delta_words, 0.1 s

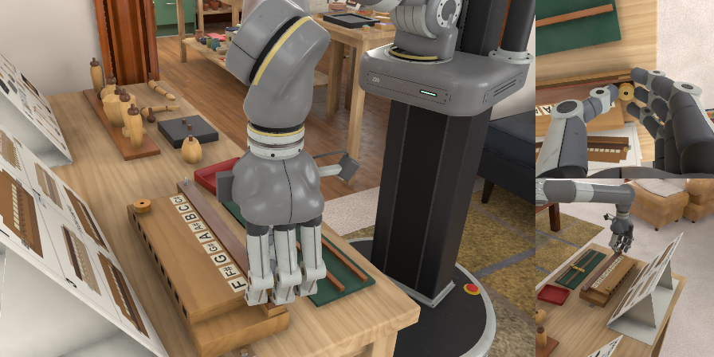R 11 396 475, 0 100 0, 29 0 -96, 22, tips 0 -21 176, 30 16 177, 0 24 178, -30 15 177. Camera 476, 1 48 88, 100 -1 0

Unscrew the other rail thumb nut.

R left 1 near 1 ccw 24 close 15t500503499i500502501m500494499r500501500
